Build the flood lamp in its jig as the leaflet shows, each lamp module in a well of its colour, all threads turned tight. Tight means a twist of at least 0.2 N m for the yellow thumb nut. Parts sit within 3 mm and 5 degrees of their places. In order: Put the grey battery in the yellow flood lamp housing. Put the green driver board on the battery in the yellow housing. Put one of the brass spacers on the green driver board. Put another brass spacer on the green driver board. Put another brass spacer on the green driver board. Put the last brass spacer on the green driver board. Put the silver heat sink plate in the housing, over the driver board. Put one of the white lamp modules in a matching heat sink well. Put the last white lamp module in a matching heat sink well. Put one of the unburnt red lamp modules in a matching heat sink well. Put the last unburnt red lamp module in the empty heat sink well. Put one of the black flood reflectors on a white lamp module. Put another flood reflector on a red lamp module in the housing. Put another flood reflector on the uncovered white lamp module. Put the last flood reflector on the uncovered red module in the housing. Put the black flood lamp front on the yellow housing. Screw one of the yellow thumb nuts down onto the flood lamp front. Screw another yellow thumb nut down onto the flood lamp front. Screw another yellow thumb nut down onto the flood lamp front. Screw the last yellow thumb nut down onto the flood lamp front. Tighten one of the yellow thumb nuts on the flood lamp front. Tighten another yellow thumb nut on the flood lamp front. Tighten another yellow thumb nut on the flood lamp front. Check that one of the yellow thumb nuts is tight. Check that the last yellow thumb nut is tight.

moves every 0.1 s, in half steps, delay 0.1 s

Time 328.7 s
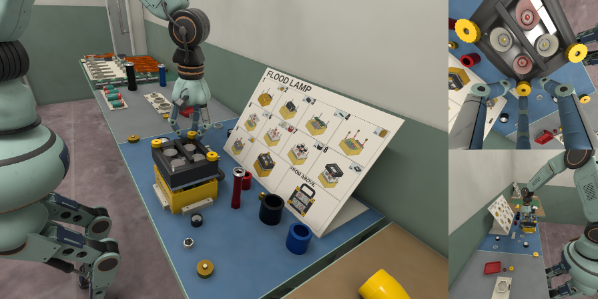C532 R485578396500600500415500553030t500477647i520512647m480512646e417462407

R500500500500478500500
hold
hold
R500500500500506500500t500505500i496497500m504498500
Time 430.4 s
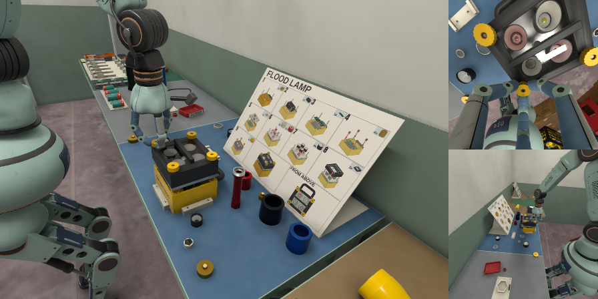C532 R464579383500600500452500412018t500483645i515508645m486509645e405455404

R500498500t500497500i502502500m497501500
R500494500m497501500
R500478500
R504462502500498500500i500501500
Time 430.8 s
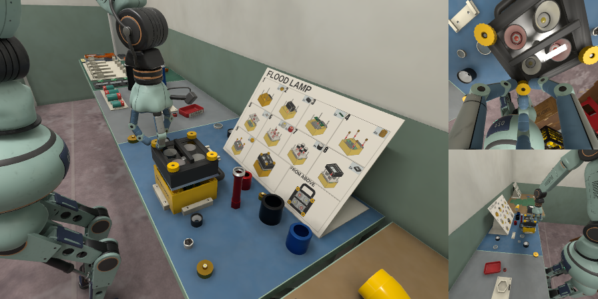C532 R464578383500600500451500413024t500480645i518509645m484510645e405455404

R519466511500478500500t500499500i501501500m498501500
R534480520500454500500t500497501i502502501m497501501
R546492525500434500500i503503501m496502501
R550498528500422500500t500497501
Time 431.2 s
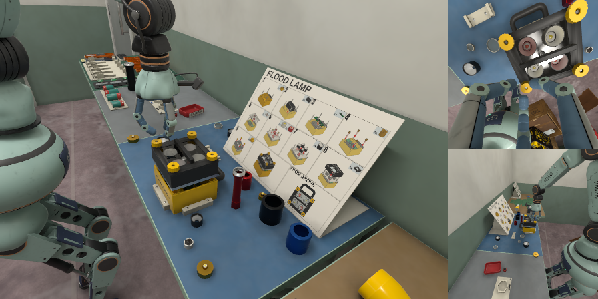C532 R469572386500600500473500404028t500478645i519510645m482511645e403454406

R552502530500416500500t500498501m498501501
R552502530500416500500
R548502527500420500500m499500501
R540502523502428500500
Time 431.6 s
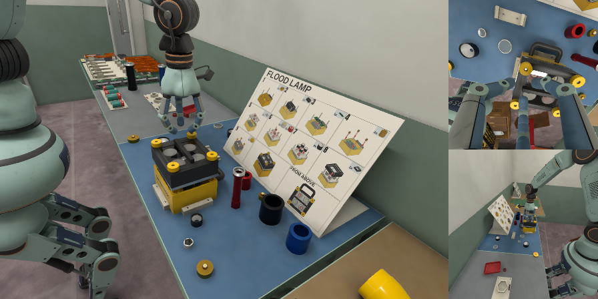C532 R480572392500600499535500406033t500475646i521512646m479512646e410458407

R523502514502458498500
Ri501500501
hold
R500500500500500500500
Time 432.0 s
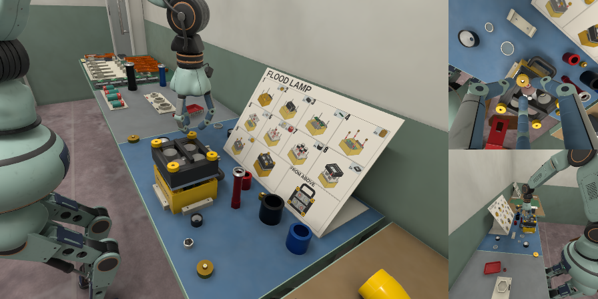C532 R484572395500600500558500419034t500475647i521512646m478512647e414460407

R500500500
hold
hold
R500512502
R500524504
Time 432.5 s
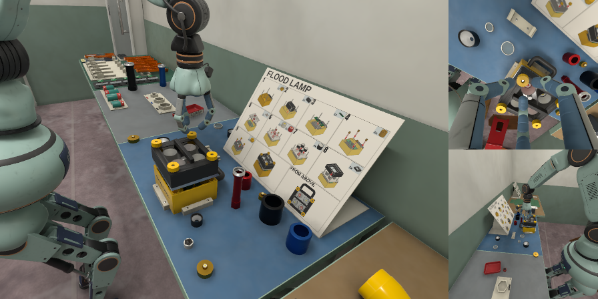C532 R484572395500600500558500419034t500475647i522512647m478512647e414460407

R500530504
R500526500
R500516500
hold
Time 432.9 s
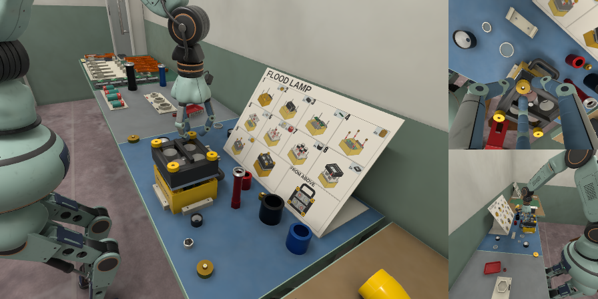C532 R485578396500600500558500419034t500475647i522512647m478512647e417462407

hold
hold
Rt500512500i489494500m510494500
Rt500506498i491495497m508495497
Rt500504500i496498500m504498500
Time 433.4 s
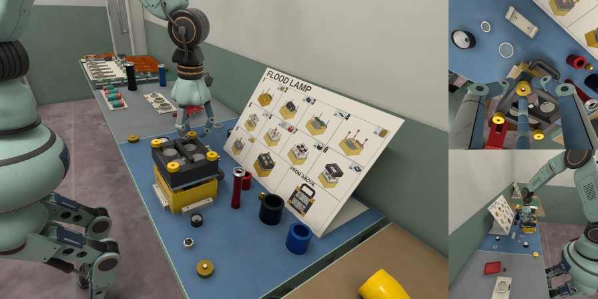C532 R484578396500600500558500419031t500477647i521512647m480512647e417462407

Rt500504498i495497497m504498498
Rt500515494i482490491m517490492
Rt500525487i471483480m528484481
Rt500528483i467481474m532481475
Rt500527484i467482475
hold
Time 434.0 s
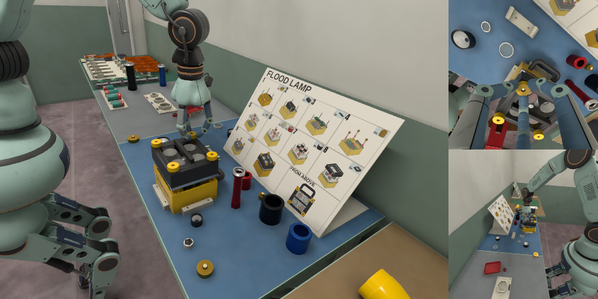C532 R484579396500600500558500419018t500483646i515508646m486509646e417462407

Ri467483475m530480476
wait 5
R502496498
hold
Ri467484475m529480476
hold
hold
R500498500500504500500
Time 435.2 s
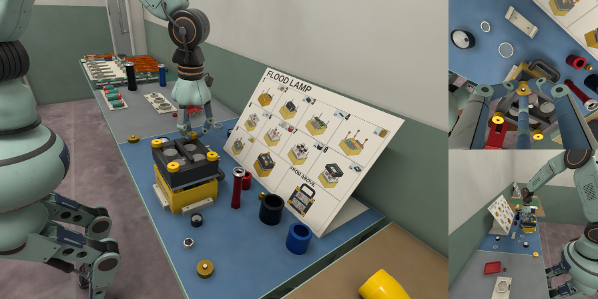C532 R485579395500600500559500419018t500483646i515508646m486509646e417462407

R498498500500510500500
R498500500500530500500
R500500500500548500500m528479476
R500500498500536500500
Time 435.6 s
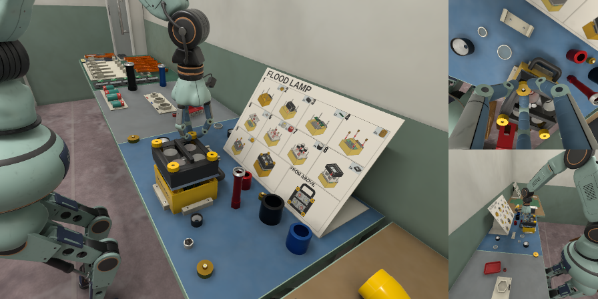C532 R485579396500600500545500411018t500483646i516506646m486510646e417462407

Ri465487475m528477476
hold
Ri463490475m527477477
hold
hold
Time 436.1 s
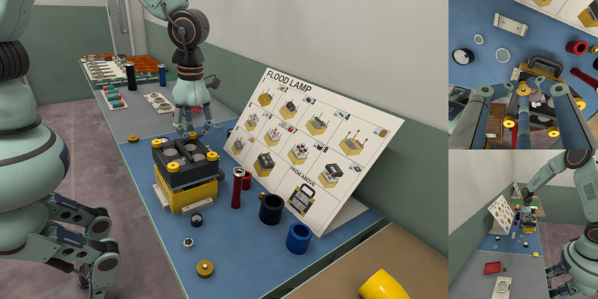C532 R485579396500600500535500406018t500483646i517505646m487510646e417462407

R500500500500512500500
R500500500500524500500
R500500498500528500500t501526484m526476476
R500500498500526500500
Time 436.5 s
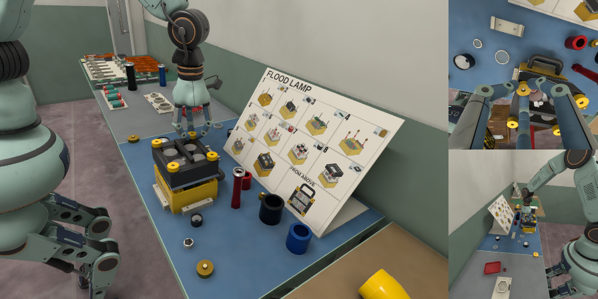C532 R485579396500600500525500403018t500483646i516506646m487510646e417462407

R500500500500516500500
hold
Rt501526484i463489475m525474477
hold
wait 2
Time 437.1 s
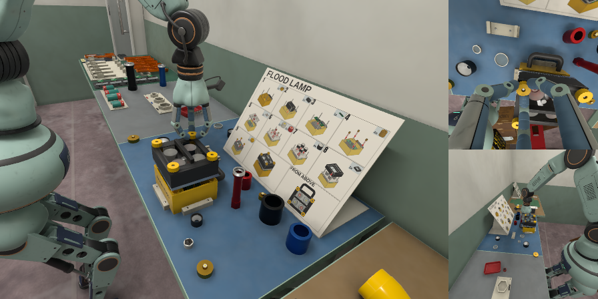C532 R485579396501600500516500401018t500483646i516506646m487510645e417462407

Rt501526485i463490475m525474477
R498500498
hold
Rt501526484i463491474m524473476
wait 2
R498502498500516502500
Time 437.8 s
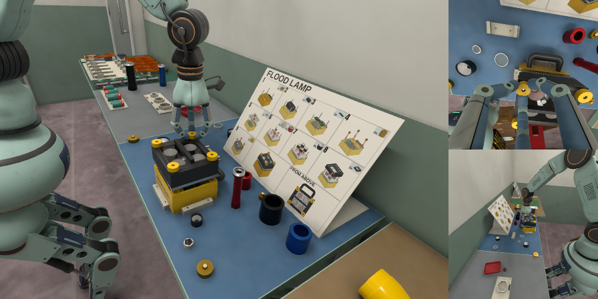C532 R485579396501600500516500401018t500483646i515508646m485507645e417462407

R498502498500528502500t501526484i464489475m526477477
R498500498500532500500
R498500498500530500500
R498502498500520500500
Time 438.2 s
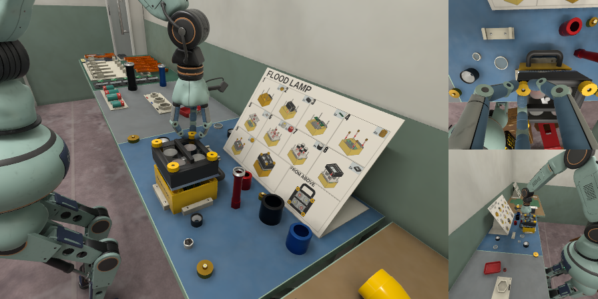C532 R485579396501600500498500400018t500483646i515508646m485506645e417462407

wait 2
R498500498t501520489i474488483m522484484
R498498498t500507497i490497496m508493496
Rt500499500i501501500m499500500
R498494500t500497500i502502500m497501500
R500476498t500496500i503504500m495502500
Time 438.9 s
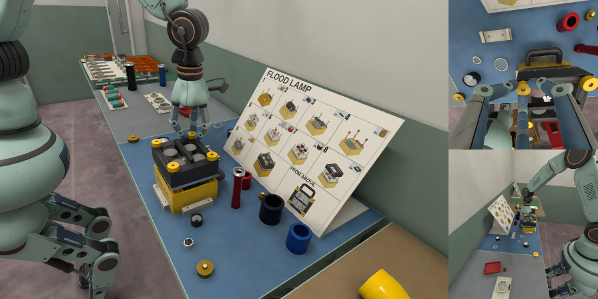C532 R484579395501600500493500400020t500482646i517508647m485507646e417462407

R500460494500500500500t500494499i504504499m494504500
R494464474500492500500t500495500
R490482449500482500500i502502500m497503501
R488494419500476500500
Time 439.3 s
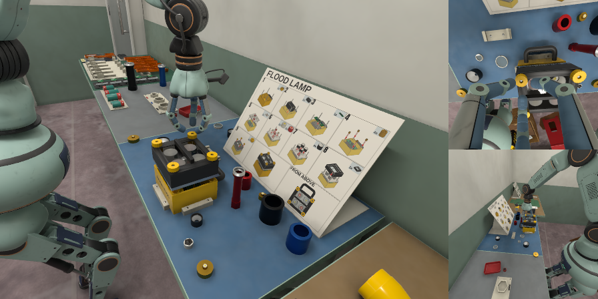C532 R484572393501600500495500400032t500476646i521512646m479510646e413460406

R487500399500474500500
R484502391498474500500
R484504395498472500500
R488502415498474500500
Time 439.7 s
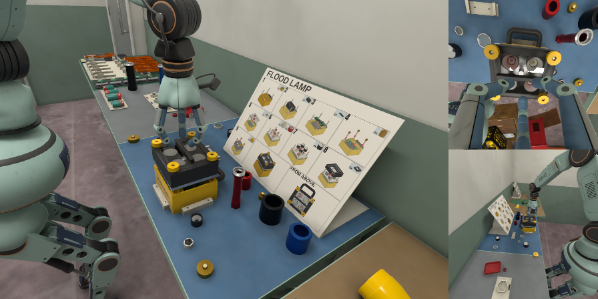C532 R481572372501600501514500401034t500475646i521513646m478512647e413460399

R491500438498478500500
R494502466498486500500
hold
hold
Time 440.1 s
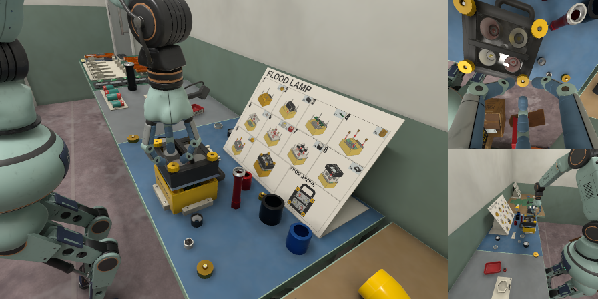C532 R478572358501600500530500405034t500475646i521513646m478512647e414461393

hold
hold
R500512504502500502500
R503524508
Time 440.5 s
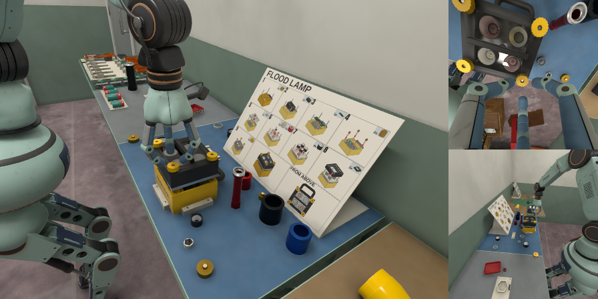C532 R478572358501600500530500405034t500475646i521513646m478512647e414461393

R502530506
R500526502
R498516500
hold
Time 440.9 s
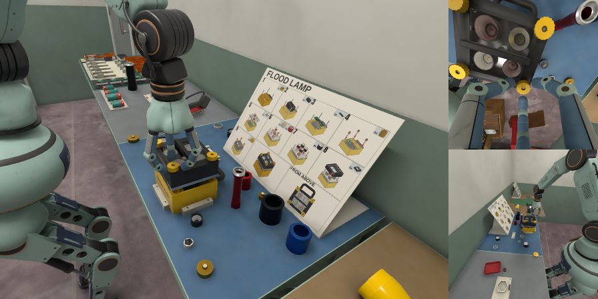C532 R479578359500600501530501405034t500475646i521513646m478512647e417463392

hold
hold
Rt500511500i490494500m511494500
hold
Rt500509500i493496500m507496499
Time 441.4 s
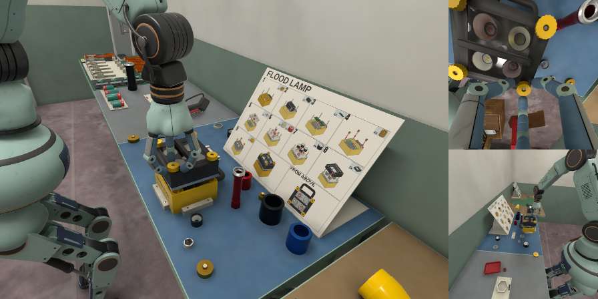C532 R478578359500600501530501405032t500476646i520512647m479511647e417464392

Rt500505497i491494495m510495494
Rt500515491i479487485m522488484
Rt500522486i471483477m530483477
Rt500523486i470483477m531484477
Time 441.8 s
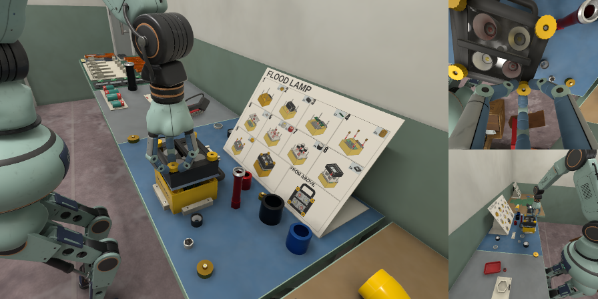C532 R478578359500600501530501405020t500483646i516509647m484508646e417464392

Rt500523486i471482477m531484477
R500498500i471482477m532484476
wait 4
R500496500
hold
hold
R500498500500502500500
R500498500500508500500
R502498500500530500500
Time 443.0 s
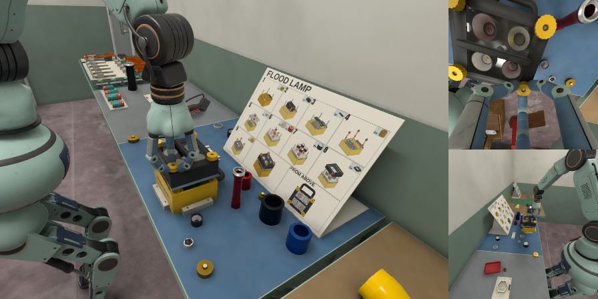C532 R478579359500600501529501404018t500484645i514509646m484507646e417464392

R502500500500546500500
R502500500500534500500
hold
Ri468486476m528481477
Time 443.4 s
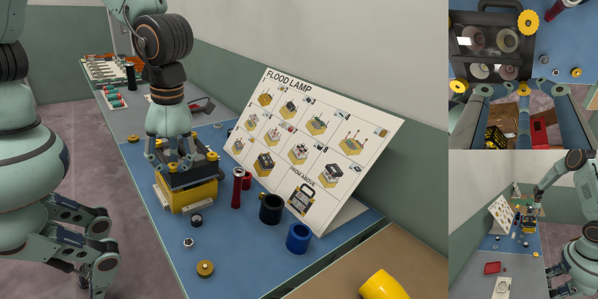C532 R478579359500600501506501400018t500484645i517506646m487510646e417464392

hold
Ri467487476m527480477
hold
R502500500500502500500
R502500500500512500500i467488476m527479477
R502500500500524500500
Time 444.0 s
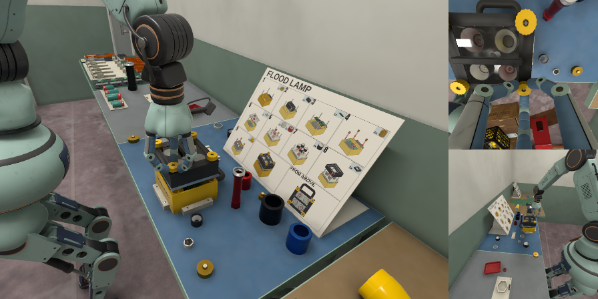C532 R478579359500600501503501400018t500484645i517506646m487510645e417464392

R502500500500528500500
R502498500500526500500t500523486i466489476m525477478
R504498500500518500500i465491476
hold
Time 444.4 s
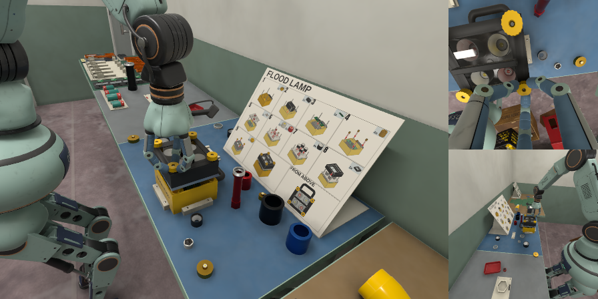C532 R478579359500600501486501401018t500484645i518504646m488512645e417464392

Ri464493476m523474478
hold
Rm523473478
Rt501523486i464494476m523472477
R502500500498504500500
R502500500498512500500
R500498500500520500500t501523486i464495477m523471477
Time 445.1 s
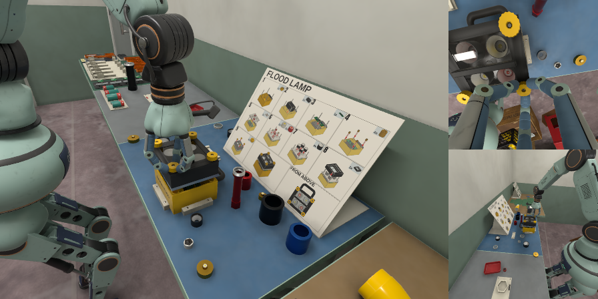C532 R479579359500600500483500401018t500484645i516505645m487512646e418464392

R498498500500516500500t501523486i465496478m523470476
R498498500500508500500
Rt501523486i465498479m523468476
hold
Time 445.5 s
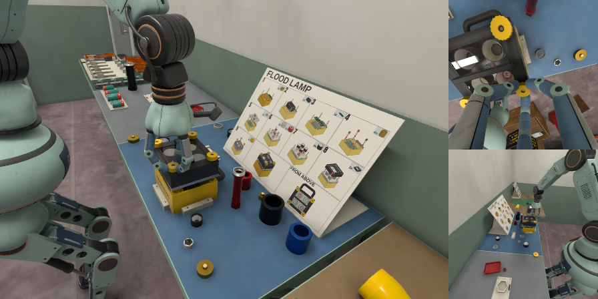C532 R479579359500600500474500403017t500484645i515504645m487513646e418464392

Rt501523486i465500479m522467476
hold
R498500500500504500500t501523486i465501479m522466475
R498500500500512500500
R498498500500522500500t501523485i466501479m522465474
R498498500500518500500t501523485i466502479
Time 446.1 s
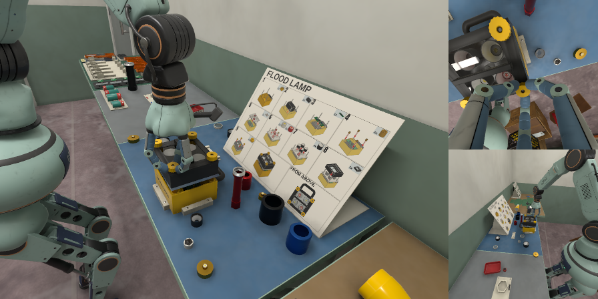C532 R479579359499600500471500404017t500484645i514505645m486512646e418464392

Rt501523486
Rt501523486i466502480m522464474
Rt501523485i466502480
Rt501523485i467502480
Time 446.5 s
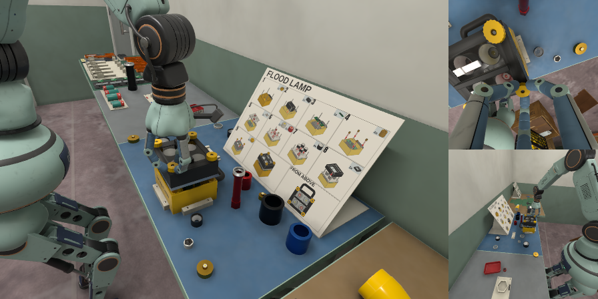C532 R479579359499600500465500407017t500484645i513506645m485512646e418464392

Rt501523486i467502480
Rt501518490i474499485m520471480
Rt500508497i501492500m507492496
Rt500496501i525498514m494521508
